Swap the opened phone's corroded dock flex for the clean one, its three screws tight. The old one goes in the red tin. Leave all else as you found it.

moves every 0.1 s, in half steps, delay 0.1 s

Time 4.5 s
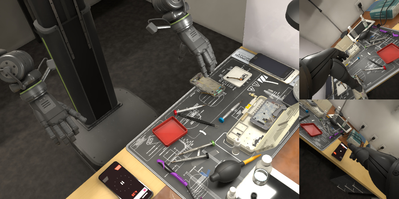C549 R424655366500600500569500428000t552582566i519571590m504578597r488579594l471570583e335589393 L512651413500600500431500572081t513510603i518411604m503410605r489410602l476412586e528583495

Rt502499501
Rr500496498l501497497
R500498504r500498499
R508500513506498497500l500498498
R521500528515494492500
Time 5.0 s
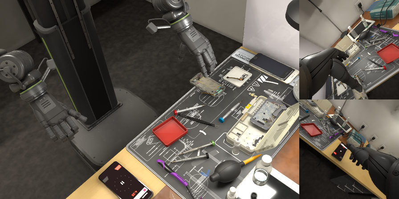C549 R424655367500600500569500428000t555581567i520567588m504571593r489566589l474558576e335589393 L512651413500600500431500572081t513510603i518411604m503410605r489410602l476412586e528583495

R537498546528488483500
R556492564537484474500
R571480576546482465500e516520500
R588462587553482454500e520526500
R601438587560484443500e526528497
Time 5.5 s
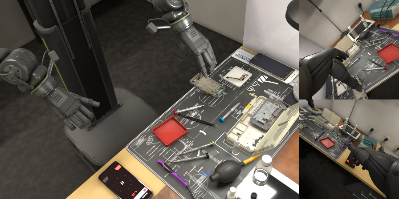C549 R434653379514596525577505436000t554581567i520567588m504571593r489566589l473558576e337591392 L512651413500600500431500572081t513510603i518411604m503410605r489410602l476412586e528583495

R607414576561488435500e530528495
R610392560560496427500e532528494
R607376536560506425500e536528494
R598370511558518425500e538528494
R587374486555526431500e538526494
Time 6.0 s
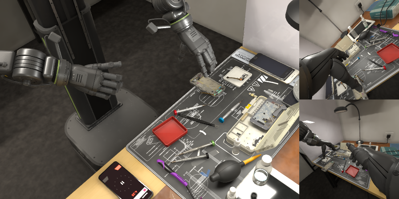C549 R460629393555554563578492439000t554581567i520567588m504571593r489566589l473558576e345598391 L512651413500600500431500572081t513510603i518411604m503410605r489410602l476412586e528583495

R573386466552534442500e538524494
R561404453549538452500e538524494
R548424448544538465500
R536446450539534475500
R527462457532528482500e526516499
